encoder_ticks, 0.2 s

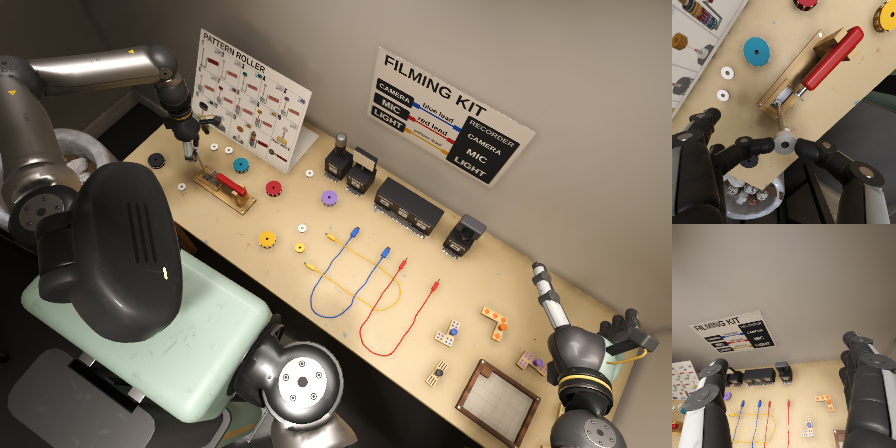R joints 87 133 -58 128 -41 20 -154, 399 -535 600, 92 9 -39, 2 -98 -20, 126, tips 0 -75 145, 23 74 147, 0 74 147, -23 74 147. L joints 90 66 -106 100 -76 2 158, 454 397 173, -9 -6 -99, -83 -55 11, 20, tips 0 20 129, 23 -77 145, 0 -17 131, -23 -78 145. Torso joints 857. Base. Camera 64 -264 1217, 36 17 -92, 52 -86 4
3039,3559,1389,3505,1579,2274,293,126,0,-75,145,23,74,147,0,74,147,-23,74,147,3068,2798,842,3190,1180,2076,3844,20,0,20,129,23,-77,145,0,-17,131,-23,-78,145,857,0,0,2048

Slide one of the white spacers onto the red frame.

3039,3559,1389,3505,1579,2274,293,126,0,-75,145,23,74,147,0,74,147,-23,74,147,3066,2798,842,3188,1182,2075,3842,5,0,15,126,23,-77,145,0,-10,127,-23,-78,145,857,0,0,2048
